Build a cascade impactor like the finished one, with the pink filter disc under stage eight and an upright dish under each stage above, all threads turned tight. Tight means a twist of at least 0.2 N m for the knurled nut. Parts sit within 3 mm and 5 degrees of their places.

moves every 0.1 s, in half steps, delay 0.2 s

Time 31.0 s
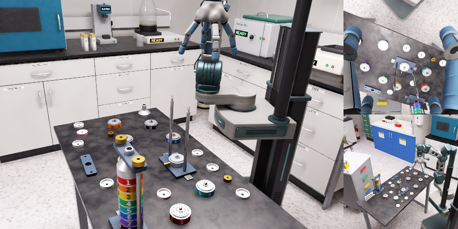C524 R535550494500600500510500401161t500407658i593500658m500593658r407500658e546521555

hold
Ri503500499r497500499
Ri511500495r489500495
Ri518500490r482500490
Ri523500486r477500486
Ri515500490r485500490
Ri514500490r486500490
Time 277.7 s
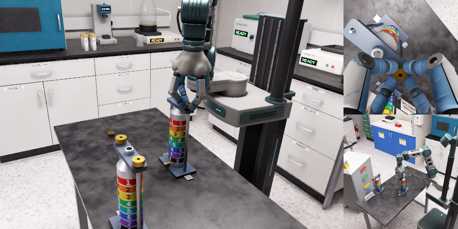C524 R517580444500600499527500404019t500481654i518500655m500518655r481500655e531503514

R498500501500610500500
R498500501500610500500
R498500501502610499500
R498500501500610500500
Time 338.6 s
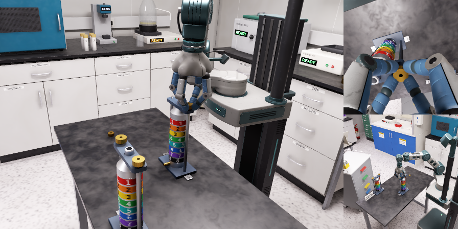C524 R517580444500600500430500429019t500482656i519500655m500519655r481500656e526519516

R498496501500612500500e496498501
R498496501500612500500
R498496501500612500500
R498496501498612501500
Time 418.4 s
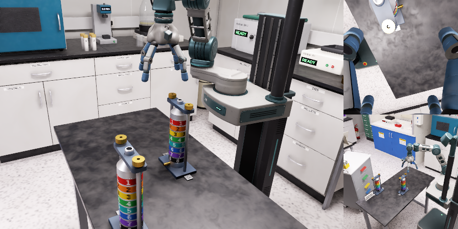C524 R494567486500600500418500558161t500408658i593500657m500593657r407500658e526508551

R497500505
hold
hold
Re496496501
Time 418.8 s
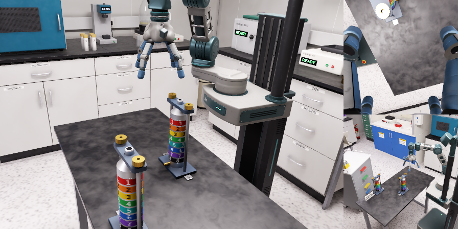C524 R492566489500600500419500558161t500407658i594500657m500593657r407500658e526508552

Re495490504
hold
hold
hold
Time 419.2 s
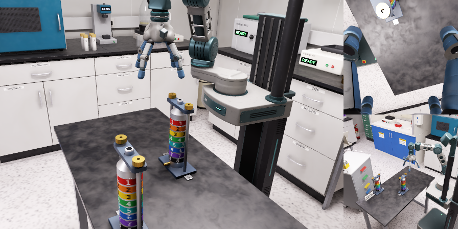C524 R492567489500600500418500558161t500407658i594500657m500593657r407500658e526506553

hold
hold
hold
hold
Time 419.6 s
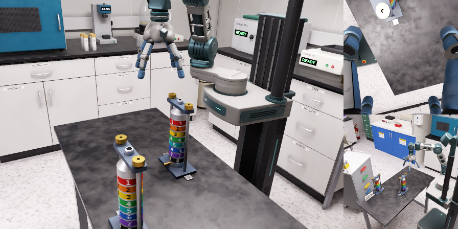C524 R492567489500600500419500558161t500407658i594500657m500593657r407500658e526506553

hold
hold
hold
hold
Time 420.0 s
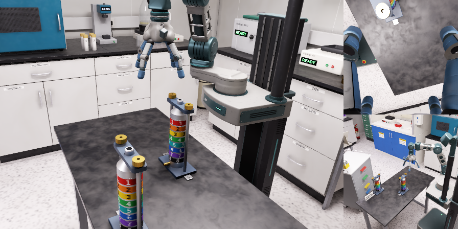C524 R492566489500600500419500558161t500407658i594500657m500593657r407500658e526506553

hold
hold
hold
hold
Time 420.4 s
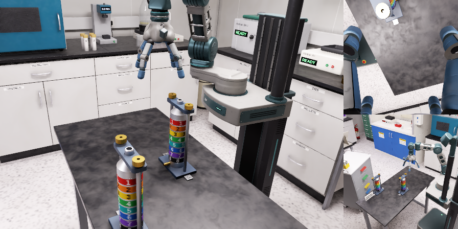C524 R492566489500600500419500558161t500407658i594500657m500593657r407500658e526506553

done
